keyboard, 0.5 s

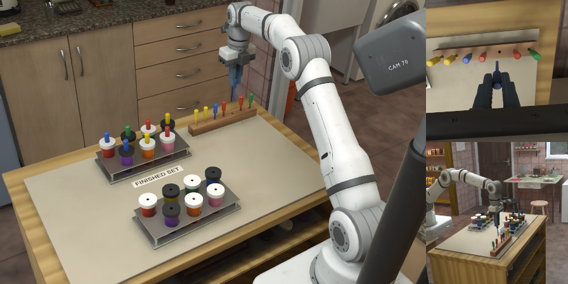R 105 740 1301, 0 100 1, 84 0 54, 13. Base. Camera 1815, 3 61 79, 100 -5 0

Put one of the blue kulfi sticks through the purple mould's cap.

> a32 r47 s91 x13
